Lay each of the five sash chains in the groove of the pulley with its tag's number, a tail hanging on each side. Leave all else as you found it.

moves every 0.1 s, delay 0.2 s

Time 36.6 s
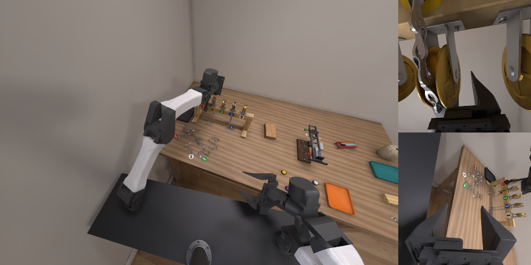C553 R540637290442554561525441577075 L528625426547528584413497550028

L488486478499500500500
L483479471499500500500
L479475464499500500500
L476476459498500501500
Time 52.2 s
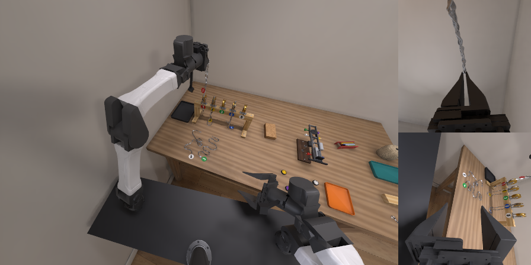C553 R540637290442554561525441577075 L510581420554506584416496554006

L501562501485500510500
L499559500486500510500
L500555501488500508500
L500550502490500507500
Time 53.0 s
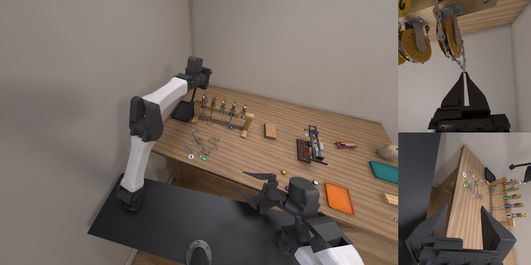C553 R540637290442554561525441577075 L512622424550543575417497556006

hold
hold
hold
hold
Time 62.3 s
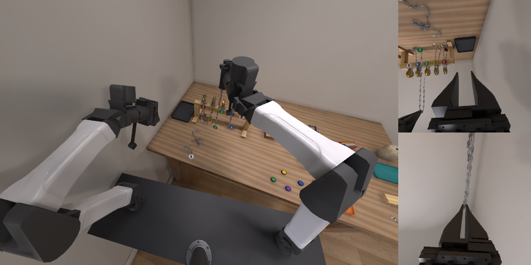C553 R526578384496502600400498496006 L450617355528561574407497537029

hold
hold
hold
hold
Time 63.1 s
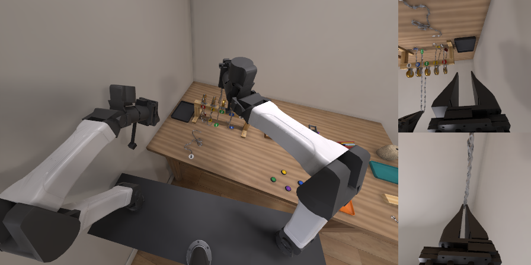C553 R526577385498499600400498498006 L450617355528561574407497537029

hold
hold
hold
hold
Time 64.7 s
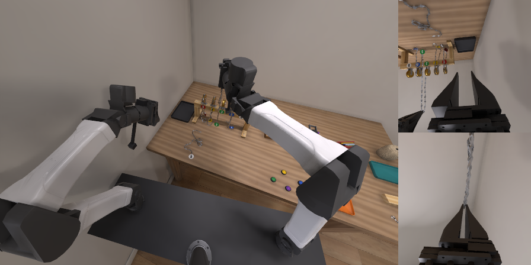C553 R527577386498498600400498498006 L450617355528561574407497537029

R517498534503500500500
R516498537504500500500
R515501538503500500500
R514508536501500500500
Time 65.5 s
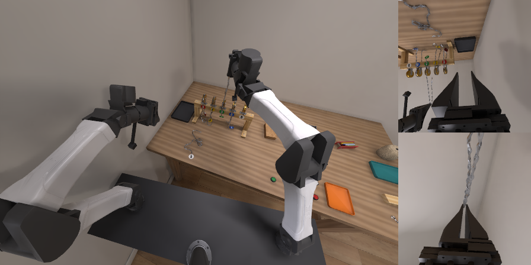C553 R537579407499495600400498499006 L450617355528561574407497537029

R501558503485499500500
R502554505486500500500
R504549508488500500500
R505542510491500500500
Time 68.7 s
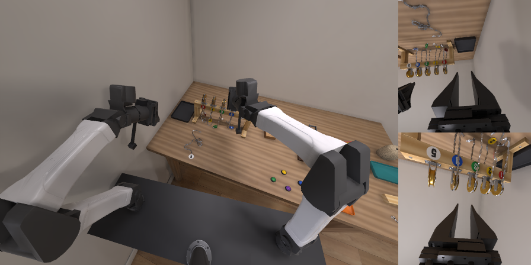C553 R539615378498542591400498499028 L450617355528561574407497537029

R446537473490501499500
R441540480490501499500
R440542481491501499500
R440542482491502500500
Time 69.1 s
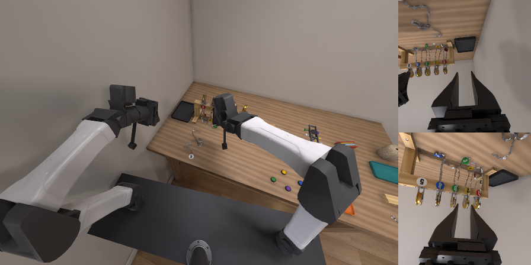C553 R521628364499554584400498500028 L450617355528561574407497537029

R441541482491502500500
R447537484492501499500
R455532486493501499500
R466525489494501499500
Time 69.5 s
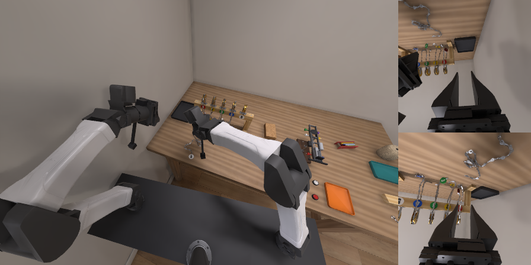C553 R498643358500563577400498501028 L450617355528561574407497537029

R477518492
R488510495
R495505497
R499502499499500500500
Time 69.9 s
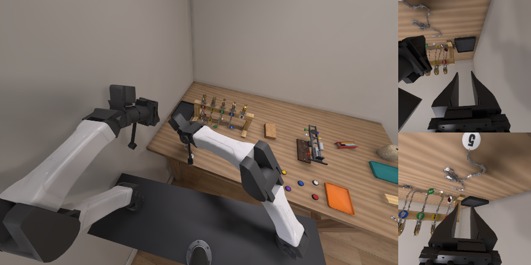C553 R486651354500568573400498502028 L450617355528561574407497537029

hold
hold
R501507503499502500500
R501514506499503500500
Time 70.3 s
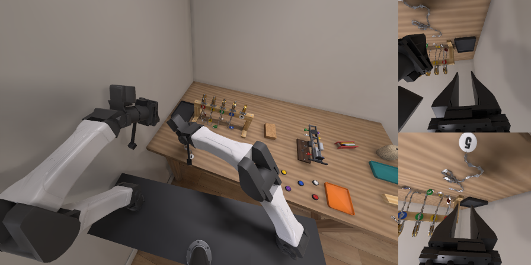C553 R485651354500568573400498502028 L450617355528561574407497537029

R502524510499505500500
R502531513499507500500
R502535515500507500500
R502534515500506500500
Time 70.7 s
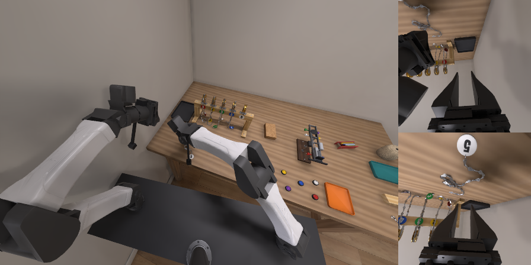C553 R486657357503569572400499506028 L450617355528561574407497537029

R502530511500504500500
R501525508
R501520505
R500515504
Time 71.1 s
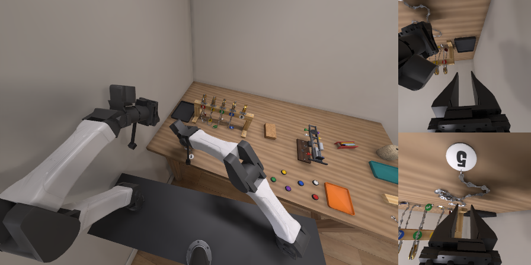C553 R486669361508570571401499512028 L450617355528561574407497537029

hold
hold
R501503501500501500472
hold
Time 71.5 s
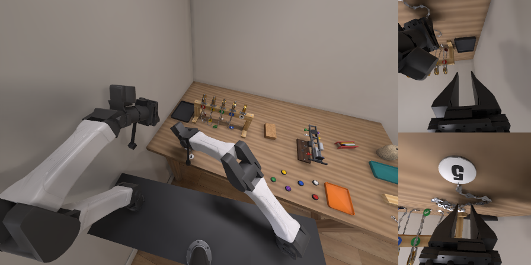C553 R486673362508570571401498513028 L450617355528561574407497537029

hold
R502503500
hold
hold
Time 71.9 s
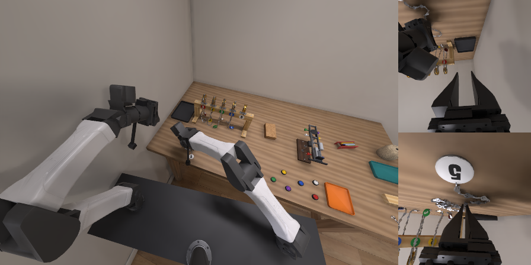C553 R486674362508569572401498513006 L450617355528561574407497537029

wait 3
R502496500501500499500
R502487500
R502472500503501499500
R501458500505501499500
R501443501506500499500
R501434499507500499500
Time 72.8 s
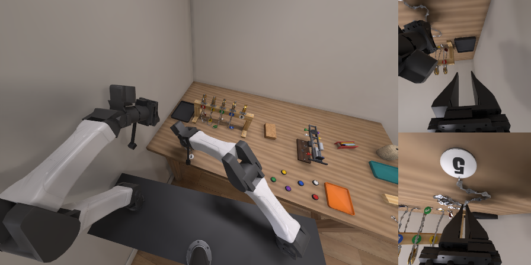C553 R486668362508568573401498513006 L450617355528561574407497537029

R503428498509500499500
R505426498511500498500
R508426498513500498500
R510426497515500498500
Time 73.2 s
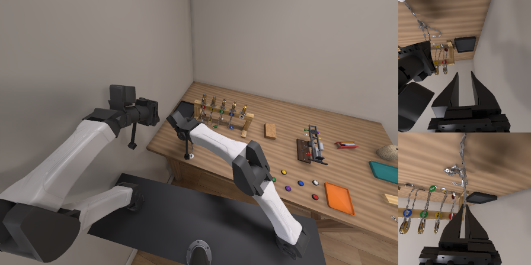C553 R486647362509562578401498513006 L450617355528561574407497537029

R512426497516499498500
R514426497516499498500
R521429499514500498500
R531434500512500499500
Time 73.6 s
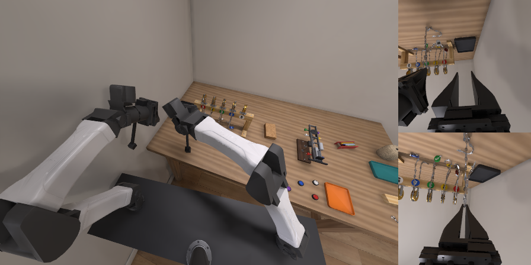C553 R489620361509547588401498512006 L450617355528561574407497537029

R541442502509499499500
R551450505
R558461507
R562470508499499501500
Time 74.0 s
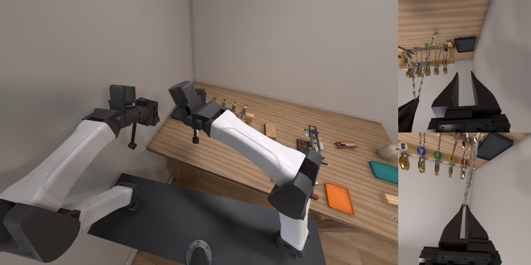C553 R503594361509533594401498511006 L450617355528561574407497537029

R564476508497499501500
R564479508496499501500
R561482508496500500500
R555485509
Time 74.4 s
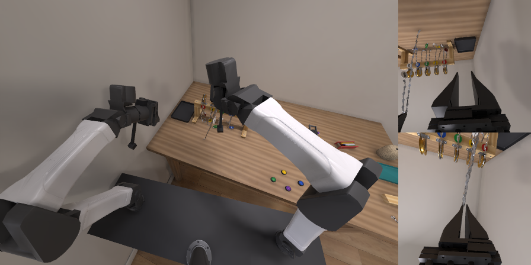C553 R522584364508534594401497510006 L450617355528561574407497537029

R547488512503499499500
R541492515508499499500
R533495516511499499500
R527497516511500499500
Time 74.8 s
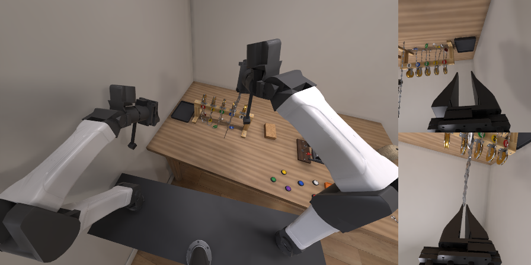C553 R543579368508536593401498510006 L450617355528561574407497537029

R519497513510500499500
R513497509507500500500
R507496505505500500500
hold
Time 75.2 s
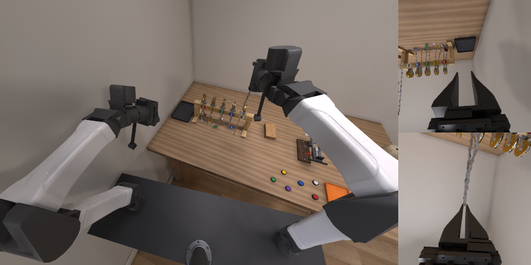C553 R555579374509524597400498509006 L450617355528561574407497537029

R501496501
hold
hold
hold
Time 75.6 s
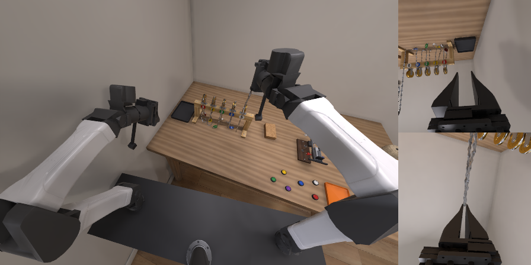C553 R556579374509522597400498510006 L450617355528561574407497537029

hold
hold
hold
hold
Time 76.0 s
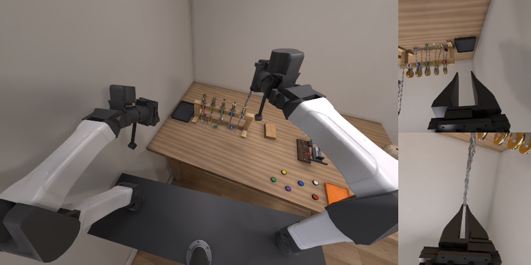C553 R556579374509522597400498510006 L450617355528561574407497537029

hold
hold
hold
R503496506504499500500
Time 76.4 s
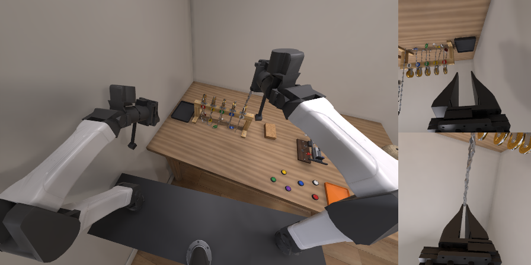C553 R556579374509522597400498510006 L450617355528561574407497537029

R507497513506499500500
R511498524507499500500
R514499533507500500500
R516499538506500499500
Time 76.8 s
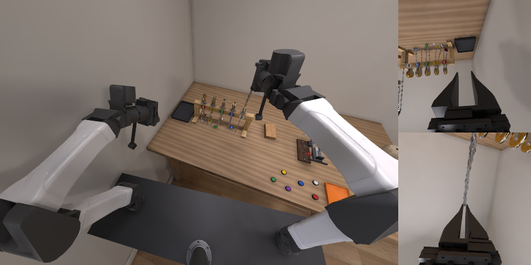C553 R558579377508518598400498509006 L450617355528561574407497537029

R516497540
R516497541504500500500
R515501540
R512517532496500500500
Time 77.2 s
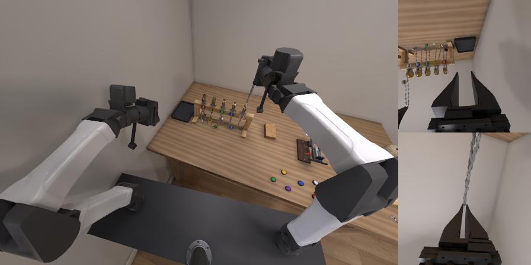C553 R563580391509513599400498509006 L450617355528561574407497537029

R509535523489499500500
R505552511483499501500
R501560503481500502500
R500560500482500502500
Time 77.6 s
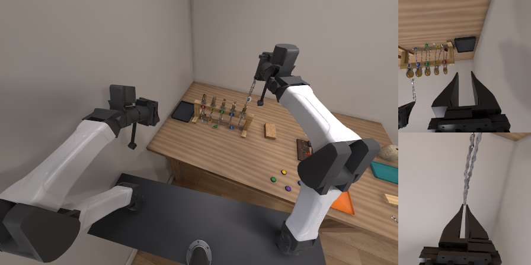C553 R568585401509517598400498509006 L450617355528561574407497537029

R499555501484500502500
R499549502487500502500
R500544503489500501500
R501535503491500501500
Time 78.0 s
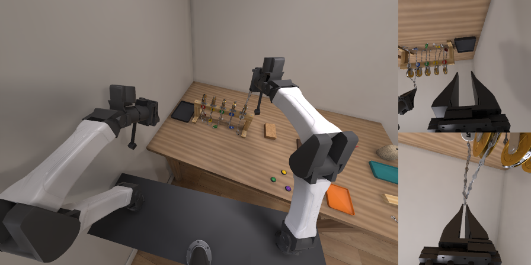C553 R568609402508541591400498509006 L450617355528561574407497537029

R501525502494500501500
R500515501
hold
hold
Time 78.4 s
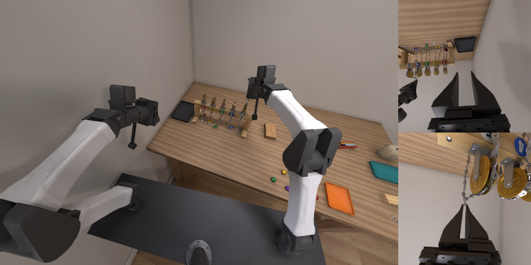C553 R568621403507550586400499509006 L450617355528561574407497537029

hold
hold
hold
hold
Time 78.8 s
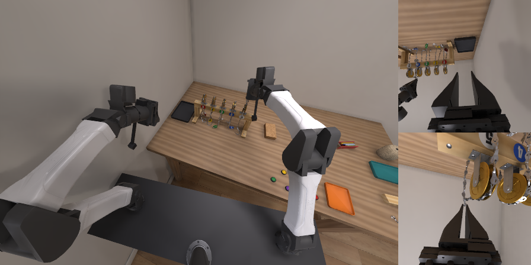C553 R568622403507551586400499509006 L450617355528561574407497537029

hold
hold
hold
hold
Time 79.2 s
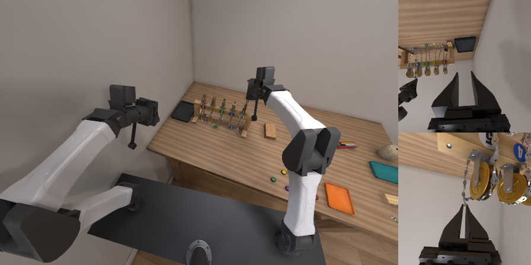C553 R568622403507551586400499509006 L450617355528561574407497537029

hold
hold
hold
hold
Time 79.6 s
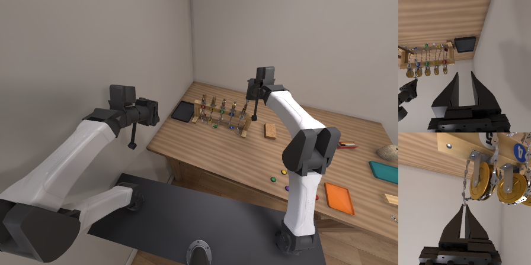C553 R568622403507551586400499509006 L450617355528561574407497537029

hold
hold
hold
R500501501500500501522
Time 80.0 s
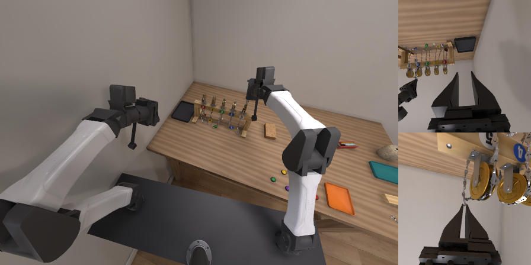C553 R568622403507551586400499509006 L450617355528561574407497537029

hold
R500501501
hold
R500500500
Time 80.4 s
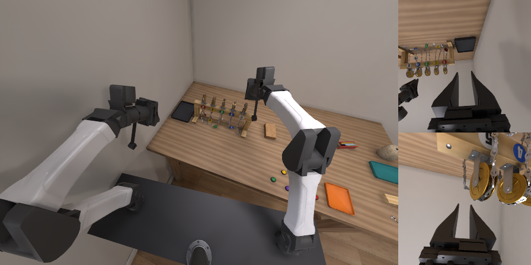C553 R568622403507551586400498509028 L450617355528561574407497537029

R499497495
R499493487499500500500
R499484476498500500500
R498477467498501501500
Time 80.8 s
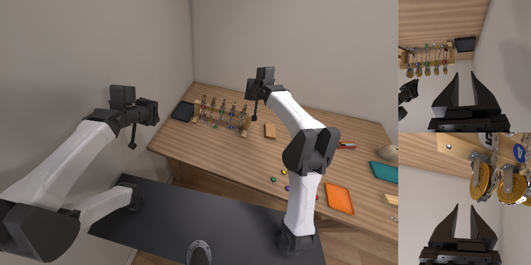C553 R568622402507551586400498509028 L450617355528561574407497537029

R496476457497501501500
R495481449496501501500
R495492441493500500500
R493501436492500501500
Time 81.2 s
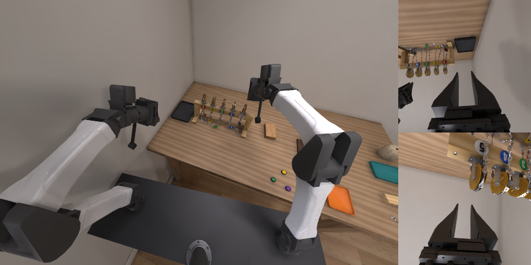C553 R567615391507553584400498510028 L450617355528561574407497537029

R488506434492500501500
R480505437493501501500
R471502443495501500500
R465498450
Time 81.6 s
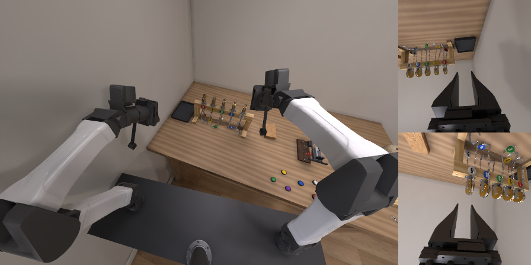C553 R564613369506560580400498509028 L450617355528561574407497537029

R464496457
R467495465
R476496474
R484497482
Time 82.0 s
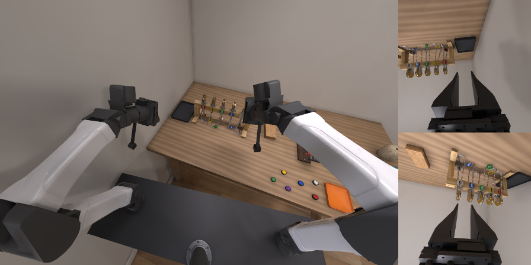C553 R550612349506563577400498509028 L450617355528561574407497537029

R492499490
R497500495
hold
hold
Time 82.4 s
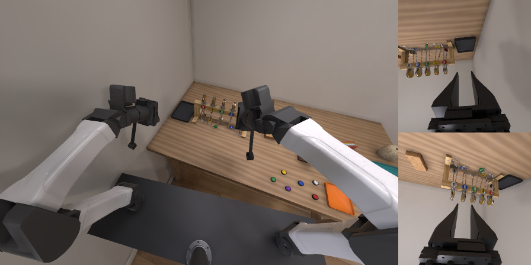C553 R544611343506563577400498509028 L450617355528561574407497537029

hold
hold
hold
hold
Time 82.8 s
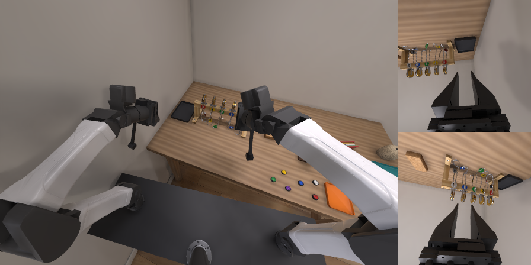C553 R544611343506563577400498509028 L450617355528561574407497537029

hold
hold
hold
hold
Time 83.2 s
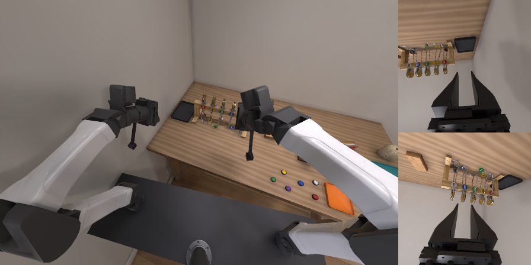C553 R544611343506563577400498509028 L450617355528561574407497537029

hold
hold
hold
hold
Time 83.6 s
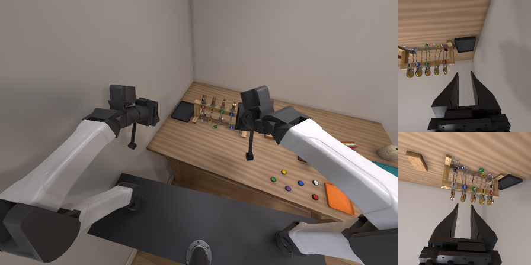C553 R544611343506563577400498509028 L450617355528561574407497537029

hold
hold
hold
hold
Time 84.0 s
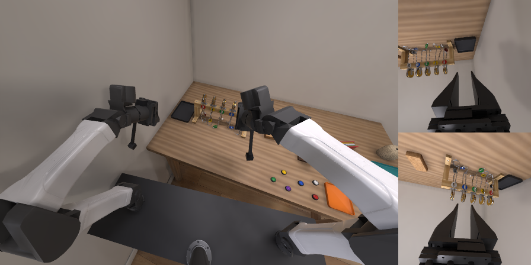C553 R544611343506563577400498509028 L450617355528561574407497537029

hold
hold
hold
hold
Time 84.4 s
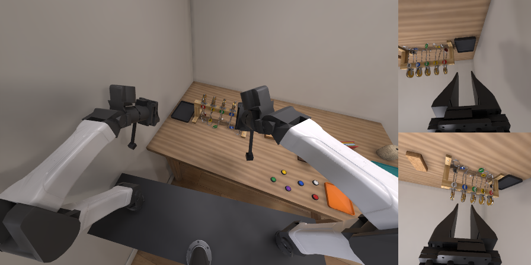C553 R544611343506563577400498509028 L450617355528561574407497537029

hold
hold
hold
hold
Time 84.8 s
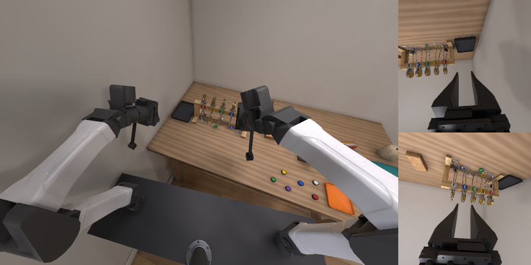C553 R544611343506563577400498509028 L450617355528561574407497537029

hold
hold
hold
hold
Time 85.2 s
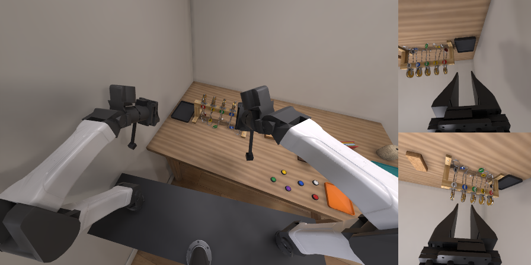C553 R544611343506563577400498509028 L450617355528561574407497537029

hold
hold
hold
hold
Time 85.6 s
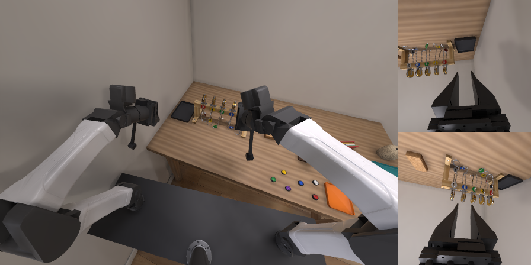C553 R544611343506563577400498509028 L450617355528561574407497537029

hold
hold
hold
hold
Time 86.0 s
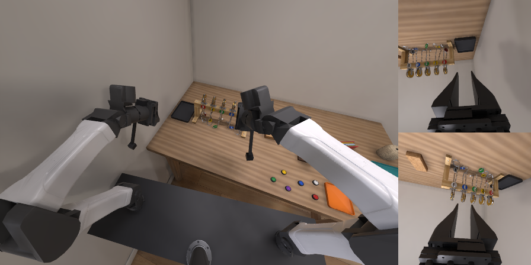C553 R544611343506563577400498509028 L450617355528561574407497537029

hold
hold
hold
hold
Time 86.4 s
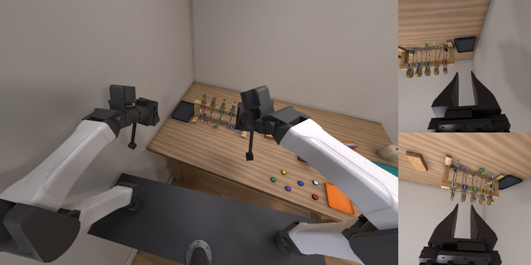C553 R544611343506563577400498509028 L450617355528561574407497537029

hold
hold
hold
hold
